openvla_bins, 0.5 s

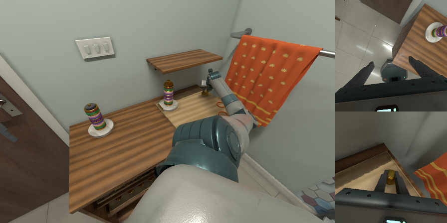R 325 -177 1036, 10 15 98, 99 10 -11, 26. L -494 121 314, 0 75 66, 40 -60 69, 128. Base. Head -66 41. Camera 604, 0 -75 -66

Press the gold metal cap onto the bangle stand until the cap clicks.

88 180 57 128 92 97 33 128 128 128 128 128 128 255 128 128 128 128 128
